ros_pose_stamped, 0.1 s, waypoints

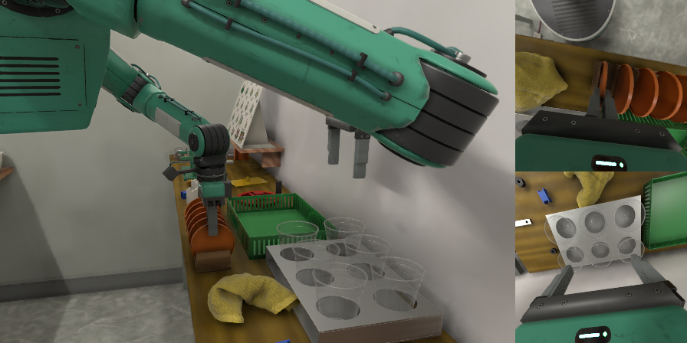R 588 -89 276, 0 1 -100, 29 96 1, 108. L 403 144 97, 1 -1 -100, 29 96 0, 6. Base. Camera 45 -685 452, 49 84 -23, 87 -50 0
right_pose: {position: {x: 0.5879, y: -0.0890, z: 0.2760}, orientation: {x: 0.146, y: 0.989, z: 0.003, w: 0.001}}
right_gripper: {position: 0.1076}
left_pose: {position: {x: 0.4031, y: 0.1438, z: 0.0974}, orientation: {x: 0.146, y: 0.989, z: -0.002, w: 0.005}}
left_gripper: {position: 0.0059}
base: {forward: 0.0000, left: 0.0000, turn_left: 0.000}

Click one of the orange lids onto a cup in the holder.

right_pose: {position: {x: 0.5879, y: -0.0888, z: 0.2758}, orientation: {x: 0.146, y: 0.989, z: 0.003, w: 0.001}}
left_pose: {position: {x: 0.4036, y: 0.1442, z: 0.0974}, orientation: {x: 0.139, y: 0.990, z: -0.002, w: 0.004}}
left_gripper: {position: 0.0031}
base: {forward: 0.0001, left: 0.0002, turn_left: 0.000}
